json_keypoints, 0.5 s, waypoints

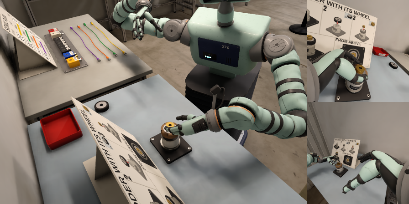R 392 -186 270, 24 74 -62, 97 -22 10, 81, tips 13 -10 103, 18 89 104, 3 90 105. L 625 44 111, -21 -84 -50, -97 23 4, 26, tips 13 -13 104, 13 -66 106, 5 -37 62. Base. Camera 1042 286 619, -61 -45 -65, -55 83 -6
{"right": {"points": [363.8, -275.2, 344.8, 343.4, -174.6, 264.9, 440.9, -197.1, 274.9], "thumb": [12.6, -10.3, 103.3], "index": [17.8, 89.0, 104.3], "middle": [3.4, 89.6, 105.3]}, "left": {"points": [650.8, 144.7, 170.9, 602.5, 49.0, 112.2, 647.5, 38.6, 110.4], "thumb": [12.9, -12.7, 104.2], "index": [12.5, -66.5, 105.5], "middle": [5.2, -36.6, 62.3]}, "base": [0.0, 0.0, 0.000]}

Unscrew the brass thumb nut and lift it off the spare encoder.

{"right": {"points": [363.8, -275.5, 344.7, 343.4, -174.9, 264.7, 441.0, -197.4, 274.9]}, "left": {"points": [669.6, 140.8, 145.0, 607.4, 44.3, 103.2, 650.3, 27.6, 103.3], "thumb": [13.0, -12.5, 104.2], "index": [12.5, -66.4, 105.5], "middle": [5.2, -36.6, 62.2]}}
